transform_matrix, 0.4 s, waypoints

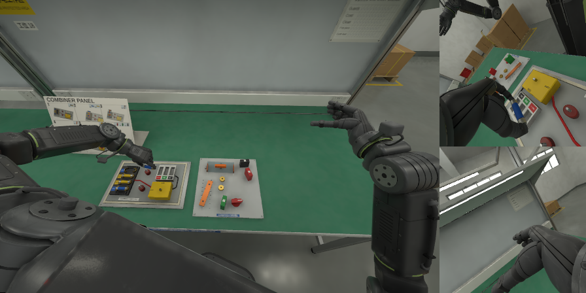R 538 -107 1281, 42 87 -26, 91 -41 9, 81, tips 13 -10 103, 18 89 104, 3 90 105, -11 90 102, -24 88 86. L 352 453 970, 10 2 -100, -14 99 1, 31, tips 13 -9 105, 13 -67 105, 5 -38 53, -9 -36 47, -18 -35 43. Base. Camera 124 30 1549, 59 23 -77, 37 -93 0
right matrix: 0.023 0.906 0.422 0.538 0.272 -0.412 0.870 -0.107 0.962 0.094 -0.256 1.281; gripper: 0.081; thumb: 0.013 -0.010 0.103; index: 0.018 0.089 0.104; middle: 0.003 0.090 0.105; ring: -0.011 0.090 0.102; little: -0.024 0.088 0.086
left matrix: -0.985 -0.145 0.095 0.352 -0.144 0.989 0.020 0.453 -0.097 0.006 -0.995 0.970; gripper: 0.031; thumb: 0.013 -0.009 0.105; index: 0.013 -0.067 0.105; middle: 0.005 -0.038 0.053; ring: -0.009 -0.036 0.047; little: -0.018 -0.035 0.043
base: 0.000 0.000 0.000

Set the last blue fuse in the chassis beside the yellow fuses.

right matrix: 0.023 0.906 0.423 0.539 0.271 -0.412 0.870 -0.107 0.962 0.095 -0.255 1.281
left matrix: -0.932 -0.305 0.196 0.338 -0.297 0.952 0.071 0.560 -0.208 0.008 -0.978 0.947; gripper: 0.016; thumb: 0.014 -0.022 0.104; index: 0.014 -0.055 0.104
